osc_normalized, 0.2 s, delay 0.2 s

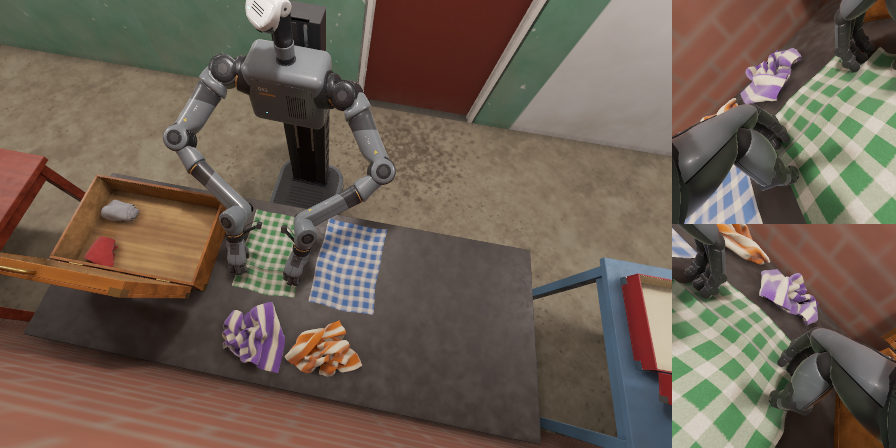R 649 -46 777, 0 1 -100, 98 18 1, 37, tips 16 20 123, 26 74 125, 6 73 124, -15 72 121. L 642 148 777, 0 0 -100, -99 17 0, 37, tips 16 -20 124, 26 -73 124, 6 -73 124, -15 -72 121. Base. Camera 918 348 1999, -39 -6 -92, -22 97 3

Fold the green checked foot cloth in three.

[-0.012, -0.005, 0.000, 0.000, 0.000, 0.000, 0.51, 0.005, 0.016, 0.000, -0.001, -0.018, 0.000, 0.000, -0.027, 0.000, 0.002, -0.021, 0.000, -0.019, 0.007, 0.000, 0.000, 0.000, 0.000, 0.47, -0.005, -0.019, 0.000, -0.001, 0.011, 0.000, 0.000, 0.022, 0.000, 0.002, 0.018, 0.000, 0.000, 0.000, 0.000]
